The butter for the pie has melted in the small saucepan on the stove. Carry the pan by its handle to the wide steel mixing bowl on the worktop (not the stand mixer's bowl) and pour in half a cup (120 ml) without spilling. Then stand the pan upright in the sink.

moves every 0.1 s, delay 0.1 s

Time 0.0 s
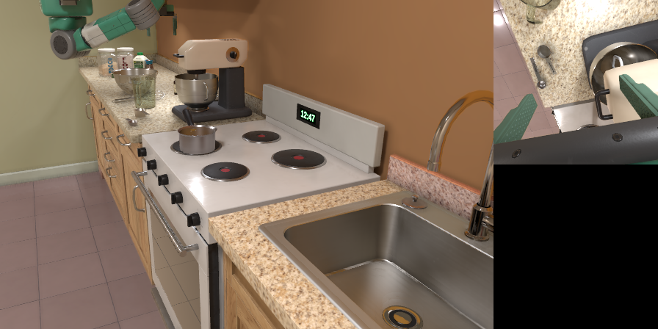C522 R406544754500600500590500544110e404516673

hold
B499500496
B497500487
B494500475
B491500462
B487500450
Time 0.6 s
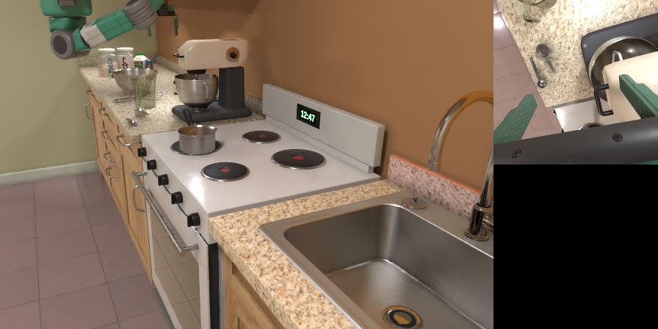C522 R408544751500600500592500539110e403516671

B485499441
B484498434
B482497429
B481496425
B481495425
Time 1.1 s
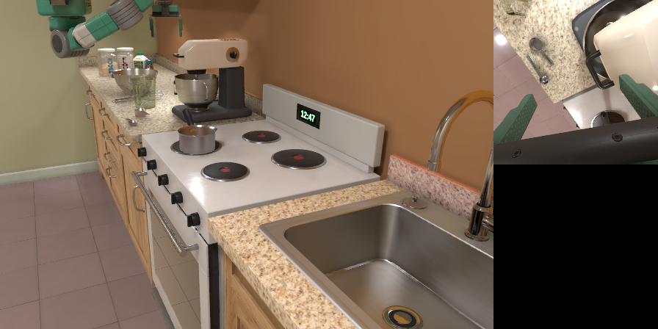C522 R414544737500600500599500516110e391516661

B482494426
B483493429
B486493436
B488494443
B490494452
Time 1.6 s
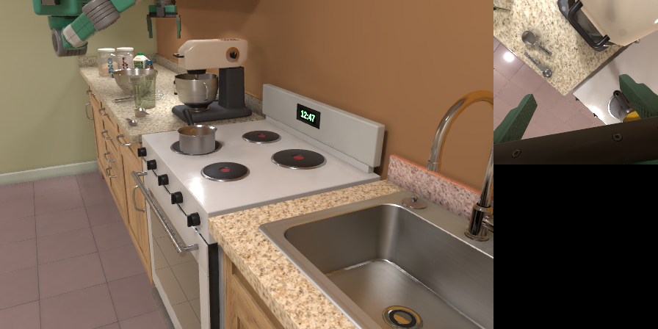C522 R414544720500600500599500489110e372516653

B493495464
B495497476
B498499489
hold
hold
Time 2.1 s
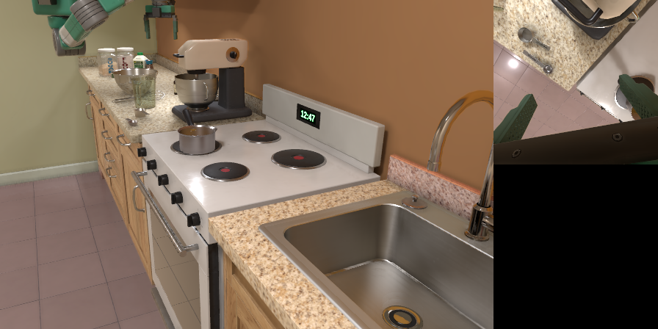C522 R413544713500600500598500479110e362516650

hold
hold
R501503492502507499500e488495494
R503506483504515499500e477491489
R505510474506523498500e471497484
R508512471507527497500
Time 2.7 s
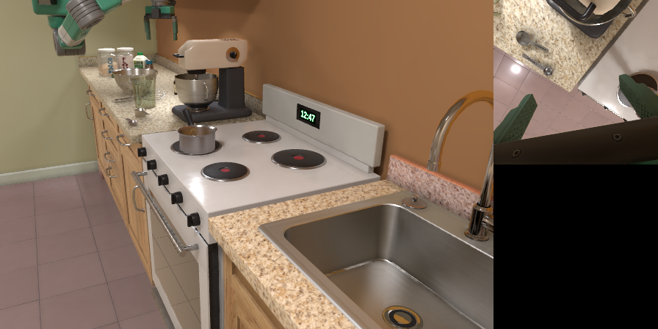C522 R413545710501600503595500470110e358514648

R509514467507530496500
R510515467506531495500
R511516468506530494500
R512517468505530494500
R513518468504530493500e479517487
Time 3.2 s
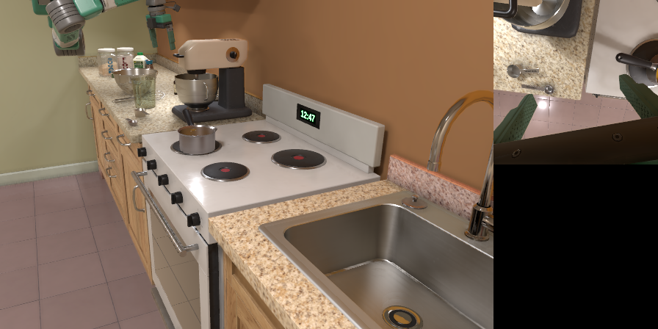C522 R418552694512599511568500426110e344519639

R514519468504531492500e481520488
R514519469503531492500e482514491
R515520469502530492500e484508494
R516522469501530492500e486506495
R516523468500530492500e490506496
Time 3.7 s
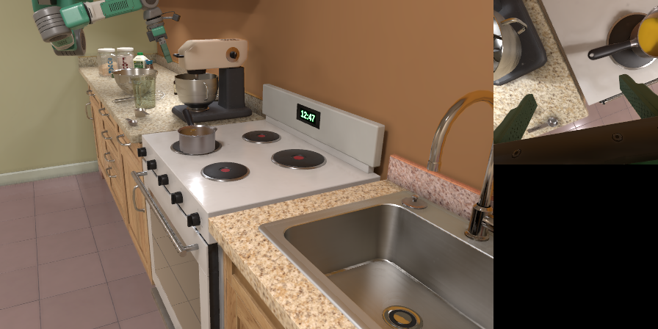C522 R426562678530595506519500402110e334526634

R517523469499531491500e495504498
R517524470498531491500e499504499
R518525470497531492500e505504500
R518525471496530492500
R518527471495530493500
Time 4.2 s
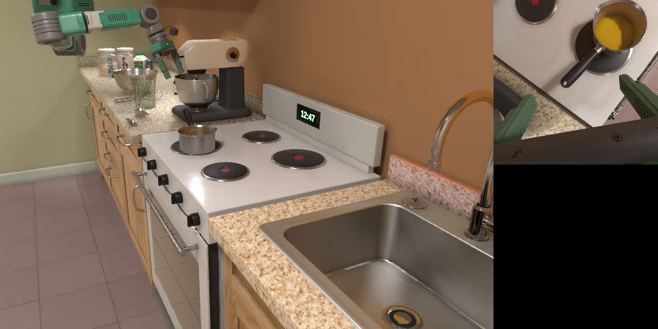C522 R434574662541590485466501406110e332528633

R518529471494531493500
R518529472494531494500
R518529473493530494500
R518529475493529495500
R518529477493529496500
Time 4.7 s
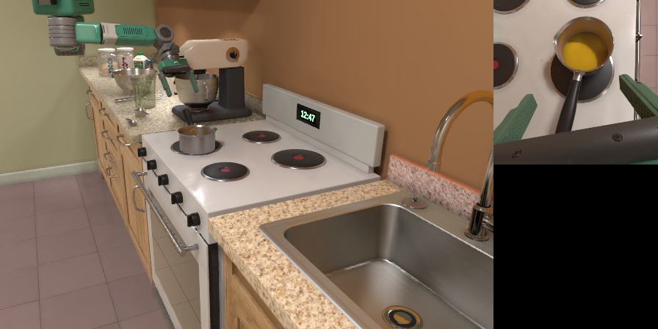C522 R444589647535583456422500437110e345533636

R514524482494523498500
R510517487495516499500
R505509493496509499500
hold
hold
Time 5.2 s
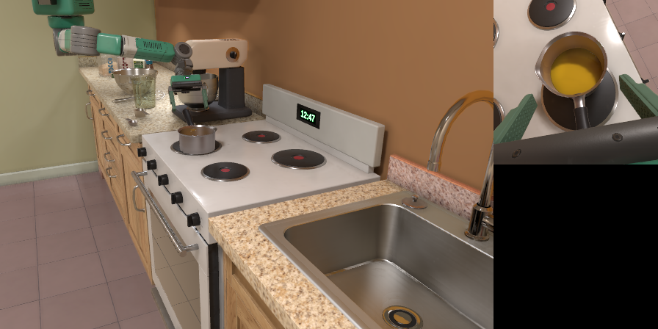C522 R450600639520577439405500469110e359540642

hold
hold
R495508507502496501460
R491518513505492502460
R490531515507488503460
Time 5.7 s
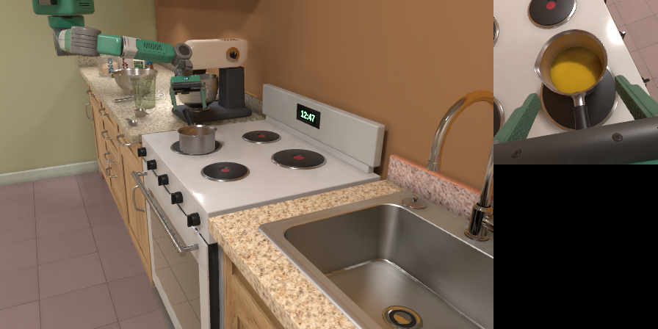C522 R449602640522578441406500466088e359540642

R493537513507487503476
R496536508505491502500
R498530504
R500522501501499500500
R499517500
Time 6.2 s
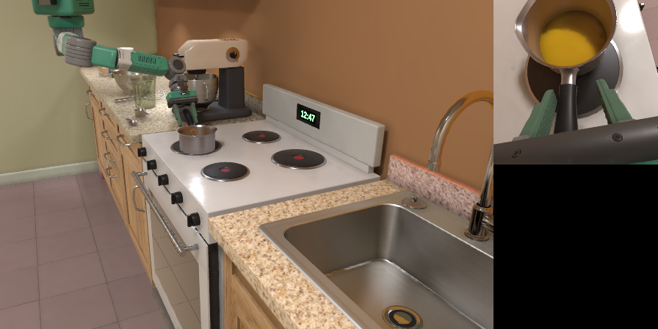C522 R446618645527583451412500453054e354548639

R500509500
R500504500
hold
R500500499500500500460
R500499500500500500460
